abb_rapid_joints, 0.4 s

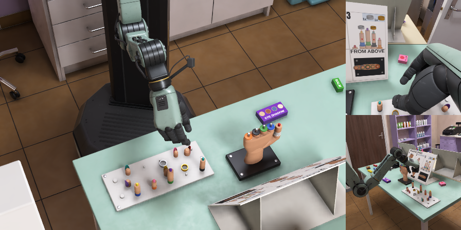R joints -23 15 116 6 -88 31, 585 287 193, -3 42 -91, 100 5 0, 15, tips 19 32 149, 20 80 150, 8 52 89, -13 48 80. Torso joints 669. Base. Camera 1562 367 1562, -60 -8 -79, -14 99 1
MoveAbsJ [-23.0,14.6,116.1,6.5,-87.6,30.8], vmax, fine, tool0;
g_MoveTo 14.5;
Set_thumb [19.5,32.4,148.8];
Set_index [20.2,79.7,150.3];
Set_middle [8.4,52.4,89.1];
Set_ring [-13.4,48.3,80.0];
Set_torso [669.1];
Set_base [0.0,0.0,0.0];

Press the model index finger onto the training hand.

MoveAbsJ [-8.6,8.0,112.2,19.9,-73.7,29.4], vmax, fine, tool0;
g_MoveTo 14.6;
Set_thumb [19.3,32.2,148.8];
Set_index [20.0,79.8,150.3];
Set_middle [8.3,52.4,89.2];
Set_ring [-13.4,48.3,80.3];
